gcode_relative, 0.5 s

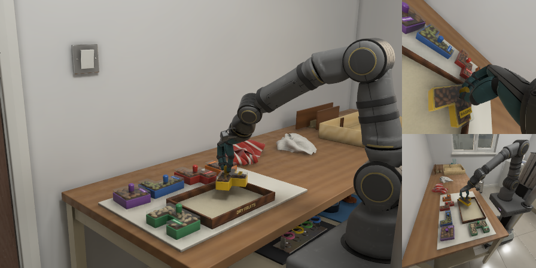R 493 31 97, -3 -2 -100, 96 -29 -2, 9, tips 13 28 104, 20 49 105, 6 49 105. Base. Camera -282 884 498, 70 -67 -25, -69 -72 1

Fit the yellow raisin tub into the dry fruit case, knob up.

G91 G1 X18.8 Y56.0 Z-6.1 A-0.6 B0.0 C-23.0 S0.0
M100 (middle) 0.1 1.3 1.0
